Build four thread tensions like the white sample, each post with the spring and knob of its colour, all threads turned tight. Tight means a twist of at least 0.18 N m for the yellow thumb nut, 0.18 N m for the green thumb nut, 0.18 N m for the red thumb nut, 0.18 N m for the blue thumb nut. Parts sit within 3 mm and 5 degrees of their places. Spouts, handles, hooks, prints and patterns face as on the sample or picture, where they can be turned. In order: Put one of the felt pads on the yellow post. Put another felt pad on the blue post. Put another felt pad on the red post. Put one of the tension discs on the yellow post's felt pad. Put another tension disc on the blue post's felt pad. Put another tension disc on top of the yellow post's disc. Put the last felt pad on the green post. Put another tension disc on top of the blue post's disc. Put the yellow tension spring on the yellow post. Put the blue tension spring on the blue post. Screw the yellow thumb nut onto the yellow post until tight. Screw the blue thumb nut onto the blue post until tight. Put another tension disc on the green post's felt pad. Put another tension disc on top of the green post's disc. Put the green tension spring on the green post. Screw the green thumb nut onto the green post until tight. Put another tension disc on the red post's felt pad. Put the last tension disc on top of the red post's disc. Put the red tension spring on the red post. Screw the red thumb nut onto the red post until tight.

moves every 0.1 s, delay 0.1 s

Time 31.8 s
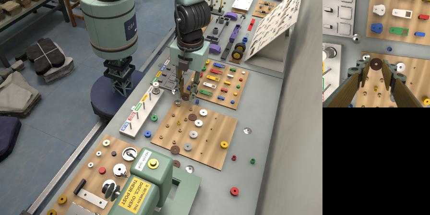C550 R519682423502600499591498458034e490492470

R438490507
R442492507
R449495506
R463501504
R478506502
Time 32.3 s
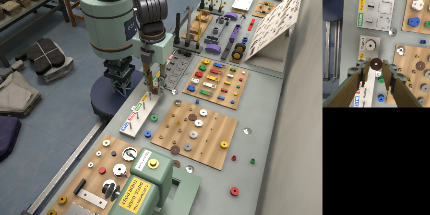C550 R492679425502600500591498458034e474486469

R491506500
R497502500
hold
hold
R501502500
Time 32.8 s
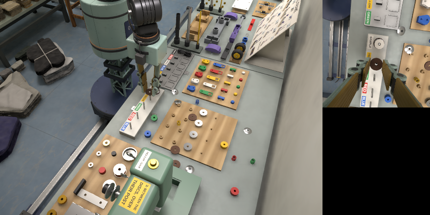C550 R488680426500600500591500458034e472486467

R501503500
R501504499
R500503499
R500504500
R500506500
